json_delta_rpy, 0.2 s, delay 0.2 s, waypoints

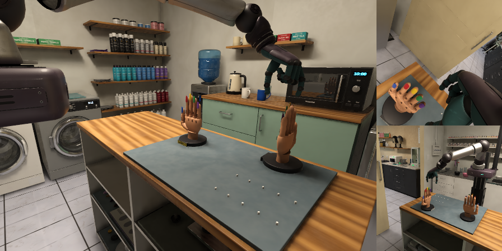R 687 -184 262, 1 -1 -100, 27 -96 2, 47, tips 15 4 124, 15 89 125, 6 44 70, -10 40 63, -22 39 57. Base. Camera 92 -463 333, 61 74 -29, 77 -64 0

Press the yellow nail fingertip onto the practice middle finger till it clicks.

{"arm": {"position": {"x": -27.2, "y": 8.7, "z": 11.4}, "rotation": {"roll": 0.7, "pitch": 0.7, "yaw": 0.0}, "grip": 0.50, "thumb": {"thumb_x": 0.0, "thumb_y": -0.1, "thumb_z": 0.0}, "index": {"index_x": 0.0, "index_y": 0.7, "index_z": -0.1}, "middle": {"middle_x": 0.0, "middle_y": 0.2, "middle_z": 3.9}, "ring": {"ring_x": -0.1, "ring_y": 0.8, "ring_z": 2.9}, "little": {"little_x": 0.9, "little_y": -0.1, "little_z": 3.3}}, "base": {"forward": 0.5, "left": -0.8, "turn_left": 0.0}}
